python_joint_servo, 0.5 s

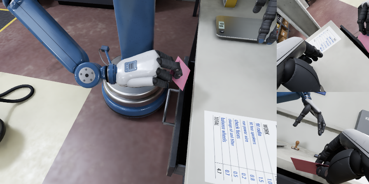R joints 69 1 -117 60 -153 -49 -120, 577 337 186, -36 71 -60, 4 66 75, 0, tips 21 59 176, 34 77 178, 8 78 177, -14 60 79, -31 59 72. L joints -34 44 49 133 61 -81 5, 432 576 323, 0 0 -100, -100 0 0, 136, tips 21 15 175, 30 -148 177, 6 -149 178, -18 -150 173, -40 -147 146. Torso joints 514. Camera 1013 347 639, -58 -18 -79, -25 97 -4
right.servo_j([1.207, 0.015, -2.048, 1.051, -2.676, -0.850, -2.102])
right.gripper.move(0.000)
right.move_thumb(0.021, 0.059, 0.176)
right.move_index(0.034, 0.077, 0.178)
right.move_middle(0.008, 0.078, 0.177)
right.move_ring(-0.014, 0.060, 0.079)
right.move_little(-0.031, 0.059, 0.072)
left.servo_j([-0.594, 0.772, 0.860, 2.327, 1.067, -1.406, 0.084])
left.gripper.move(0.136)
left.move_thumb(0.021, 0.015, 0.175)
left.move_index(0.030, -0.148, 0.177)
left.move_middle(0.006, -0.149, 0.178)
left.move_ring(-0.018, -0.150, 0.173)
left.move_little(-0.040, -0.147, 0.146)
torso.move(0.514)

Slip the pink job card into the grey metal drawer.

right.servo_j([1.198, -0.038, -2.074, 0.950, -2.726, -0.923, -2.012])
right.move_thumb(0.023, 0.070, 0.173)
right.move_index(0.032, 0.069, 0.175)
right.move_middle(0.008, 0.072, 0.174)
left.servo_j([-0.595, 0.769, 0.860, 2.329, 1.066, -1.405, 0.084])
